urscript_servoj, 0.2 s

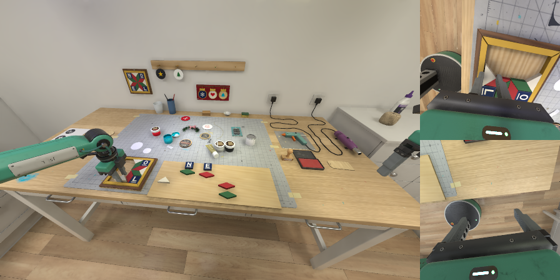R joints 100 90 -76 113 -80 113 -155, 408 -525 263, 0 0 -100, 0 -100 0, 110. L joints 91 70 -101 106 -93 80 -58, 533 421 42, 0 0 -100, 100 -7 0, 28. Torso joints 621. Base. Camera 140 2 563, 79 3 -61, 3 -100 0
servoj([1.7515, 1.5688, -1.3214, 1.9709, -1.3968, 1.9678, -2.7058]) # right
rq_move(0) # right
servoj([1.5901, 1.2285, -1.7696, 1.8531, -1.6149, 1.3885, -1.0090]) # left
rq_move(189) # left
set_torso([0.621])
set_base([0.000, 0.000, 0.0000])

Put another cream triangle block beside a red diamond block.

servoj([1.5786, 1.2280, -1.7730, 1.8508, -1.6232, 1.3752, -1.0091]) # left
rq_move(200) # left
